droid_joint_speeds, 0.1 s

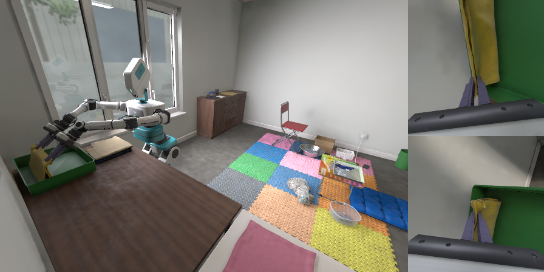R joints 102 31 -105 76 -125 52 -25, 759 -203 901, 80 -4 -60, -60 3 -80, 9. L joints 98 5 -101 57 -125 54 -24, 770 21 901, 81 -4 -59, -59 3 -81, 9. Torso joints 209. Base. Camera 959 1248 1478, -76 -51 -41, -57 82 3

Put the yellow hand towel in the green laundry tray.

[-0.04, 0.11, -0.04, 0.28, -0.03, 0.11, 0.10, 0.94, -0.03, 0.17, 0.03, 0.32, 0.08, 0.10, 0.07, 0.94, 0.000, 0.000, 0.000, 0.00]
